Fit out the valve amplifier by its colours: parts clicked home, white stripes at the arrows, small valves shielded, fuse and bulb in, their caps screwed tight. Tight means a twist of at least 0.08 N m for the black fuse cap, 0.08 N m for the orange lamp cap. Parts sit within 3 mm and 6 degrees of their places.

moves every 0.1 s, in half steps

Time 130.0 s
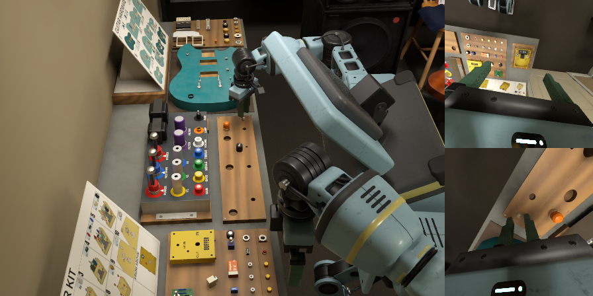C543 R508769583500600499438499421023e585710594 L526690375500600500496500400110e580652324

hold
hold
R500514500
R500526500
R501528498
R499522497
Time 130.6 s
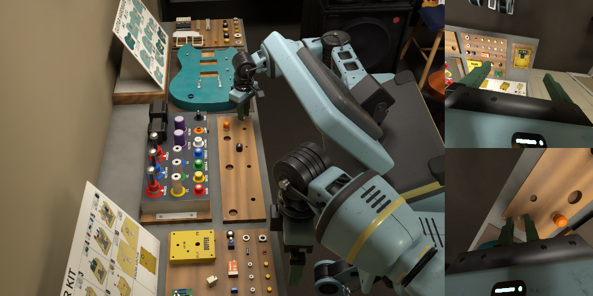C543 R508773583500600499438500421023e585710594 L526690375500600500496500400110e580652324

R498512499
hold
hold
R502500501500500500477
hold
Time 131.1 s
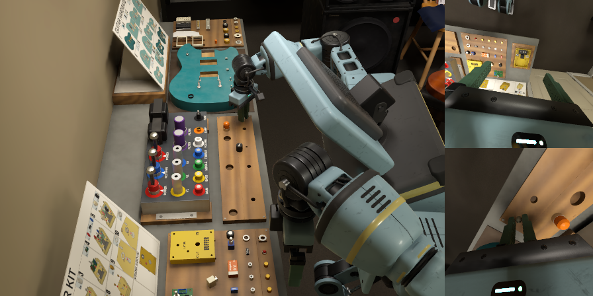C543 R508775582500600499438500421011e585710594 L526690375500600500496500400110e580652324

hold
hold
R500496500
R500478500
R497458498
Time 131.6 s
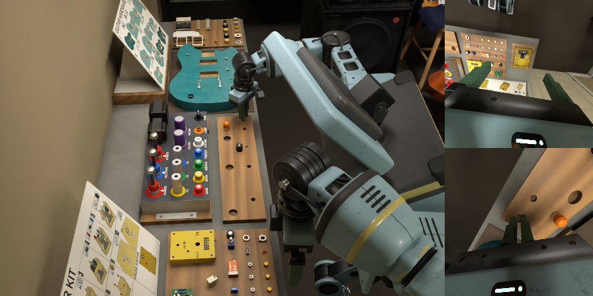C543 R508772583500600499438499421009e585710594 L526690375500600500496500400110e580652324

R491452492
R479454484
R459456468
R438458452e430488490 Le499500502
R427462444
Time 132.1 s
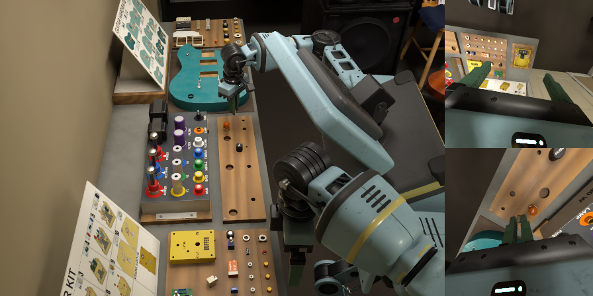C543 R498759574500600499438500421009e575708593 L526690375500600500496500400110e580652324

R422464441
R422472436
R422476436
R423482439
R430490446
